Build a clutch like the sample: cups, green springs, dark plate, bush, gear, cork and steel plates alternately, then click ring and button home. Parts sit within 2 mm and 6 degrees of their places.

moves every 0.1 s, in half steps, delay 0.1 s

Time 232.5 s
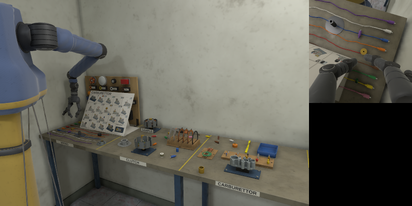C513 R317626729498596471404506527069t500480677i515518678m485626655e393489695

R494498500504486500500
R488498504506470502500
R484496504506464502500
R486496506506464502500
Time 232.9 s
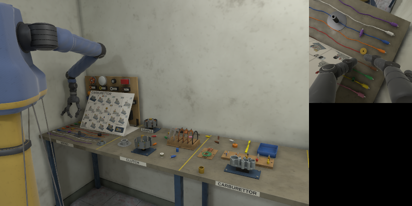C513 R316626730501597474401504513069t500480677i515518678m485626655e390488695

R488498504506466502500
R490498504506466502500e474486510
R490498504506464502500e472482509
R490498506506464502500
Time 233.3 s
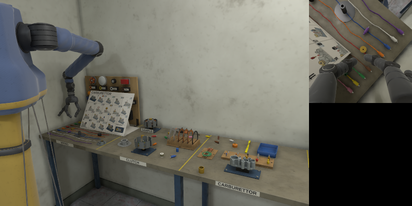C513 R314626731505598479401502486069t500480677i515518678m485626655e386484697

R492502508506470502500
R494506514504476502500
R502510524504486500500
R509514532
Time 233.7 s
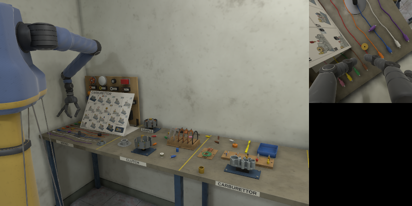C513 R312627735508598483406501465069t500480677i515518678m485626655e382482698

R515518534502498502500
R515520534
R517520534
R515518534
